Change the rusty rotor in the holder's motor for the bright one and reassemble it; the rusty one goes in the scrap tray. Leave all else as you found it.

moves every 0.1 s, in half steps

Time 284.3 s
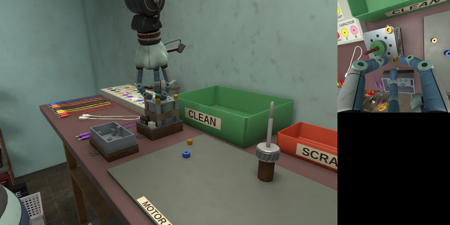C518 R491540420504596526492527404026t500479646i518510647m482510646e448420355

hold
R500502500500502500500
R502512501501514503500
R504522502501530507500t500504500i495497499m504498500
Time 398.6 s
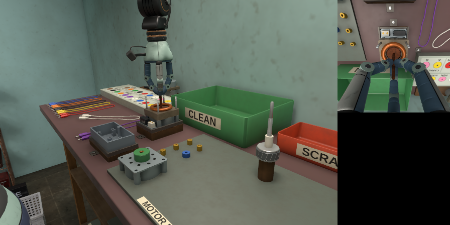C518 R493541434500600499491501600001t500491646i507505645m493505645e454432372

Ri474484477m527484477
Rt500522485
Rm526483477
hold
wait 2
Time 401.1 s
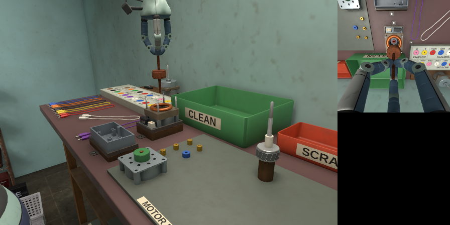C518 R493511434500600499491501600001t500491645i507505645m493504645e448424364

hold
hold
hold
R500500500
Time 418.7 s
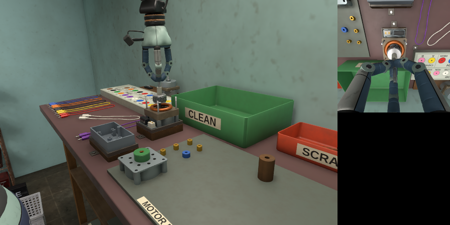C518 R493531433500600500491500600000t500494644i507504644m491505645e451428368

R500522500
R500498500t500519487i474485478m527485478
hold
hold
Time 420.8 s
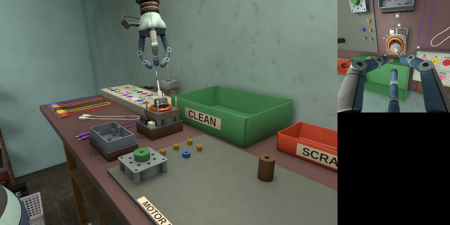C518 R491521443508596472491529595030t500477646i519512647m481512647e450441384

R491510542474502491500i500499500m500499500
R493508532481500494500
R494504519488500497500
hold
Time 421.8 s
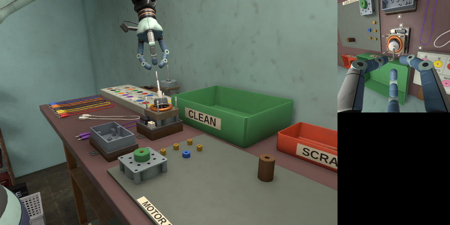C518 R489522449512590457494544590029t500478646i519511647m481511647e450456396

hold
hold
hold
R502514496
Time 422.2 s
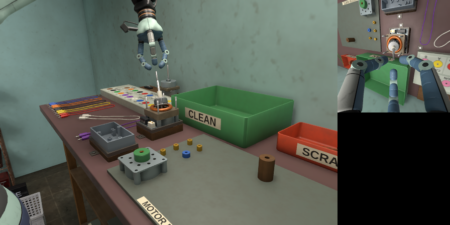C518 R489523449512590457494544590029t500478646i519511647m481511647e450456396

R503532488t500505501i494497500m506497500
R504546480t500506500i496498499m504498499
R506550476t500507497i490494495m510494495
R506546476t500505500i496497500m504498500
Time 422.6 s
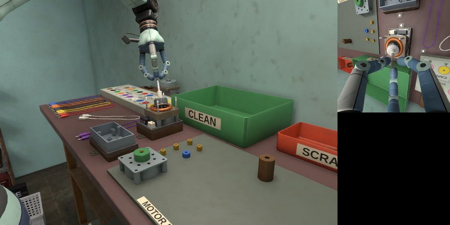C518 R490532445512590457494544590014t500484645i513508645m487507645e451454395

R506536481t500504501
R502520490t500502501i500500502m500500502
Rt500503500i497499500m503498500
Rt500510495i488493493m512493493
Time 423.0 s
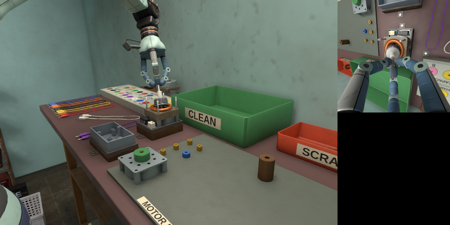C518 R491536443512590457494544590009t500487647i511506646m489506646e451454394

R500500500t500515492i481489488m518490488
Rt500520487i477487482m523487482
Rt500523485i476486480m525485479
Rt500520488i479488484m522486483
Rt500520487i478487483m522485482
Rt500519488i480488484m520485483
Rt500515492i485491490m514488489
Rt500515491
Ri485491489m514487489
hold
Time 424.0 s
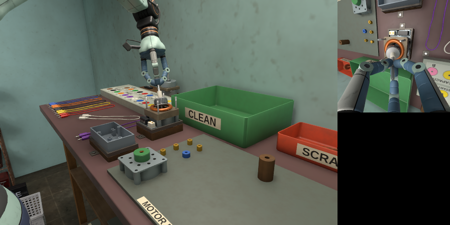C518 R491536443512590457494544590002t500490645i506504644m493505644e451453394

hold
R502498496504500502500
R502498490510498502500
R504496482514500504500
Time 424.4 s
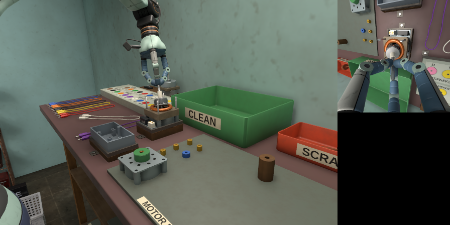C518 R491536442511592461493539592001t500490645i506504644m493505644e451451392

R505492478517500505500
R505492478517500505500m514486488
R505492478519500506500t500517490i484489488m516485487
R505492478519500506500t500519488i482488485m518484484
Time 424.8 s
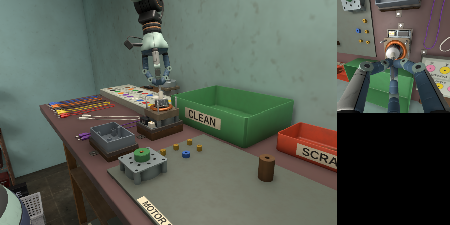C518 R492535437507596474492526596001t500490645i506504644m493505644e452441383

R506490481517500505500t500521486i479486483m521483481
R505492483514500504500t500522486i479486482m522482480
R504494486510500502500t500522485
R501496492506500501500
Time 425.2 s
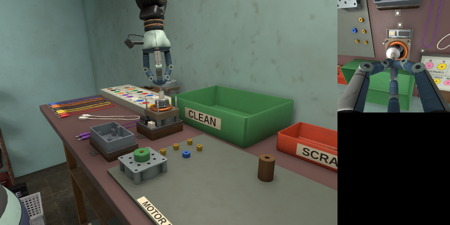C518 R493534434505598483491517598001t500490645i505504643m493504644e452435377

hold
hold
hold
R501498498502500501500
R502498496505500502500
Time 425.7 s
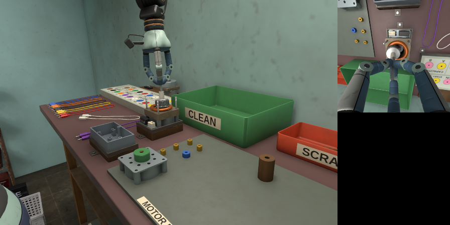C518 R493534434505599485491515598001t500490645i505504643m493504644e452434376

R501498494505500502500
R501498494505500502500
R500498496505500502500
R502498496505500502500t500523485i480486483m522481480
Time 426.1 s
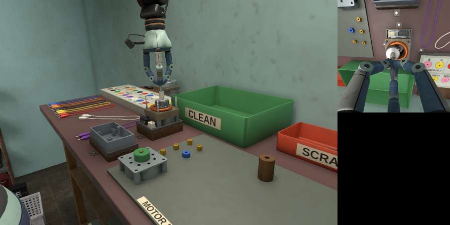C518 R493534433503599489491511599001t500490645i505504643m493504644e452432373

R502498495505500502500
R501498494505500502500
R501498494506500501500
R502498496506500501500
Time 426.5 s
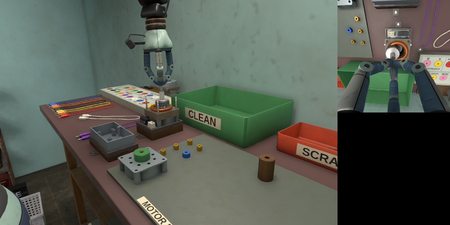C518 R494534432502600493491507599001t500490645i505504643m493504644e452431371

R501498494504500502500
R502498495505500502500
R502498495505500502500
R501498494505500502500i481486484
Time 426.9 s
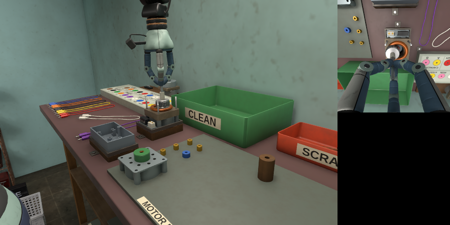C518 R494533431501600497491503600001t500490645i505504643m493505644e452429369

R501498494506500501500
R501500494
R501500494502500501500
R500498500500500500500
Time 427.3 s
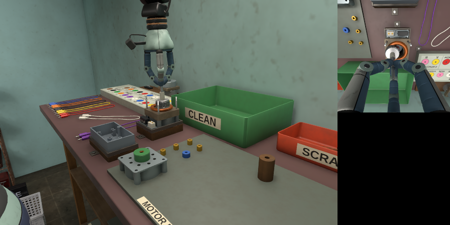C518 R494533430500600500490500600001t500490645i505504644m493505644e452428368

hold
Rt499524484m522480479
hold
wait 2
R500486500499500502500t499523485i482485485
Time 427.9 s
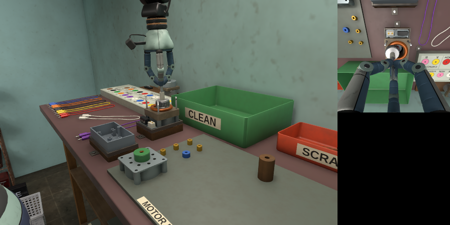C518 R494533431501600499491501600001t500490645i505504644m493504644e452428368

R500472500
R500462500t499524484
R498466499t499523485m522480479
R499474502
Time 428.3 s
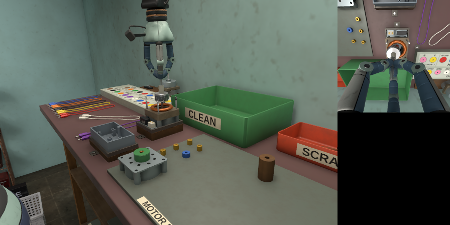C518 R494527430500600499490501600001t500490645i505503644m492504644e451427366

R500478504
R498484505
R497490507
R497494507
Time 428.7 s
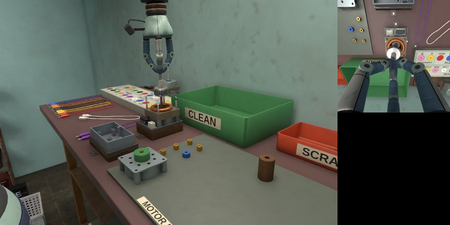C518 R494524432500600499490501600001t500489645i505503644m492504644e450426366

R497498507t499523484i484486485
R497498507
R497498507
R498498505
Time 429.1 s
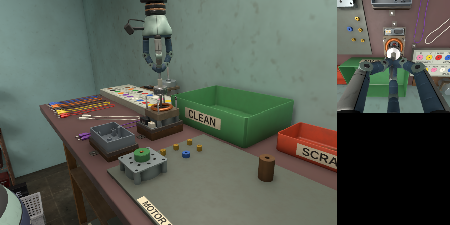C518 R493524433500600499490501600001t500489645i505503643m492503644e450427367

R498498504
Rt499524484i484487486m522481479
hold
hold
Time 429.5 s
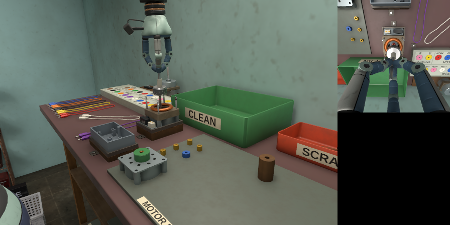C518 R493524434500600499490501600001t500489645i505503643m492503644e450427367

hold
hold
Rt499524484i485487487
hold
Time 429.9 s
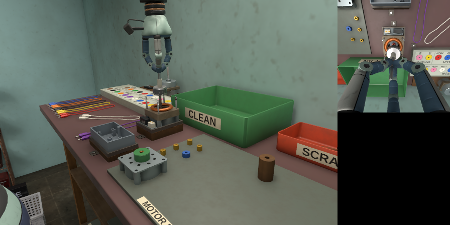C518 R493524434500600499490501600001t500489645i505503643m492503644e450427367

hold
R500500500
R499504502
R499510502498500499500
R497512501
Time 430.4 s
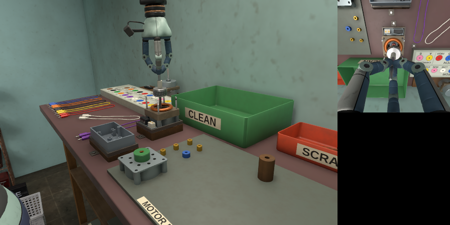C518 R493526434500600498490502600001t500489645i505503643m492503644e450428368

R497514501497500497500t499524484i486487488
R500514500t499524484
R500510500t499524484
R499506502t499524484
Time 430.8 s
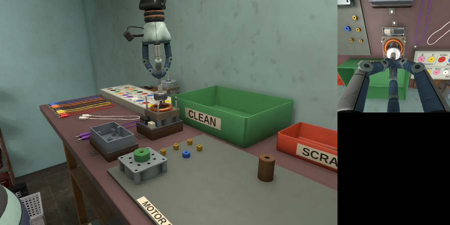C518 R493528434502600497491503600001t500489645i505503644m492503644e451429369

R499502502498500499500t499524484
Rt499524484
Rt499524484
Rt499524483
